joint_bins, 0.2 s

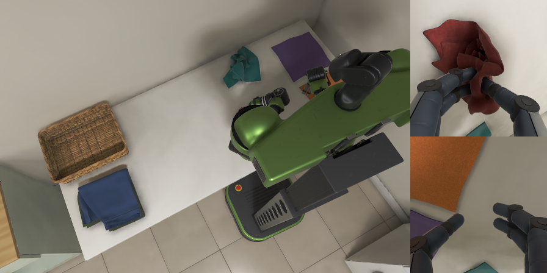R joints 15 -16 117 -26 -71 -138, 388 -351 141, 0 0 -100, -57 82 0, 39, tips 0 -28 145, 12 27 147, -12 27 147. L joints -52 12 70 -55 -113 -64, 413 3 80, 17 34 -92, 30 88 38, 1, tips 0 7 144, 12 -10 146, -12 -12 145. Torso joints 764. Base. Camera -159 455 1560, 34 -12 -93, -40 -92 -3

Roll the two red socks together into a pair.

128 128 128 128 128 128 79 128 128 128 128 128 128 128 128 128 126 126 130 127 131 128 0 128 128 128 128 128 128 128 128 128 128 128 128 128
